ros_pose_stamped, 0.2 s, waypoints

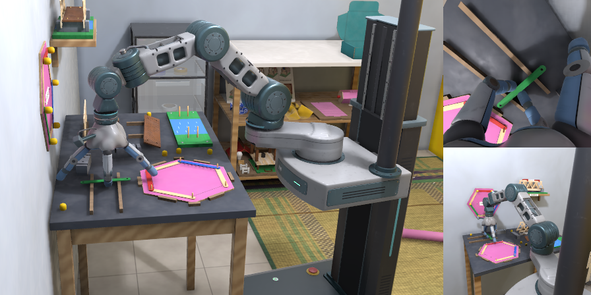R 686 -19 801, 0 0 -100, -15 -99 0, 10, tips 0 -15 157, 120 0 142, 0 14 157, -120 0 142. Camera 903 1321 1442, -34 -86 -38, -93 35 4
pose: {position: {x: 0.6864, y: -0.0194, z: 0.8012}, orientation: {x: 0.997, y: -0.077, z: 0.002, w: 0.002}}
gripper: {position: 0.0103}
thumb: {thumb_x: 0.0000, thumb_y: -0.0148, thumb_z: 0.1570}
index: {index_x: 0.1197, index_y: 0.0000, index_z: 0.1415}
middle: {middle_x: 0.0000, middle_y: 0.0144, middle_z: 0.1568}
ring: {ring_x: -0.1197, ring_y: 0.0000, ring_z: 0.1418}

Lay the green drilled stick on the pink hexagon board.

pose: {position: {x: 0.6857, y: -0.0194, z: 0.8029}, orientation: {x: 0.997, y: -0.077, z: 0.002, w: 0.002}}
gripper: {position: 0.0000}
thumb: {thumb_x: 0.0000, thumb_y: -0.0123, thumb_z: 0.1560}
index: {index_x: 0.1148, index_y: 0.0000, index_z: 0.1456}
middle: {middle_x: 0.0000, middle_y: 0.0100, middle_z: 0.1548}
ring: {ring_x: -0.1134, ring_y: 0.0000, ring_z: 0.1462}
